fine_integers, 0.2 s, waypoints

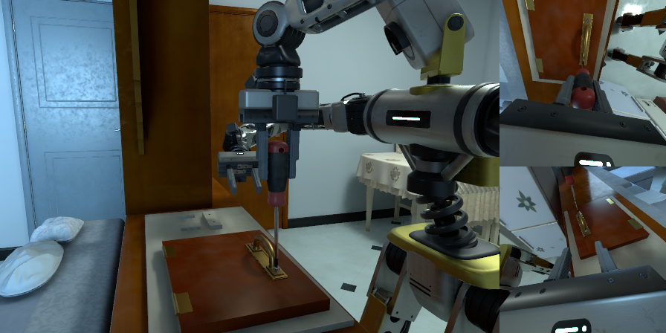R 396 -166 114, 12 90 -41, 99 -13 0, 45. L 422 83 200, 0 0 -100, -99 11 0, 33. Base. Camera 619 563 298, -30 -94 -17, -95 30 0
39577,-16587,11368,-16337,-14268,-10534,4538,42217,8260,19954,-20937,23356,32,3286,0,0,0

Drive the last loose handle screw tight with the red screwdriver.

39560,-16577,11359,-16335,-14273,-10540,4538,42185,8215,19529,-17074,26305,23,12,-14,4,0
